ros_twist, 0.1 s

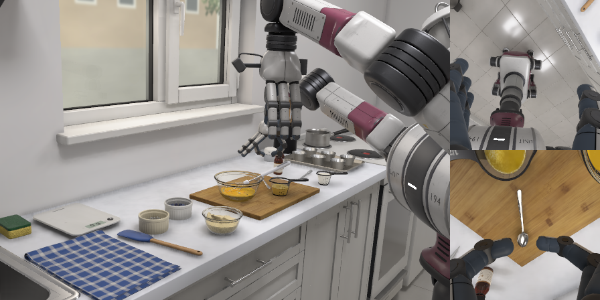R 301 -831 133, 6 -3 -100, 99 15 5, 24, tips 0 -22 129, 23 103 129, 0 20 131, -23 103 129. L 456 -62 393, 0 0 -100, 0 -100 0, 126, tips 0 76 145, 23 -74 147, 0 -74 147, -23 -74 147. Camera 674 878 562, -12 -97 -23, -99 11 4

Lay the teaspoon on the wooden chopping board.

finished: true
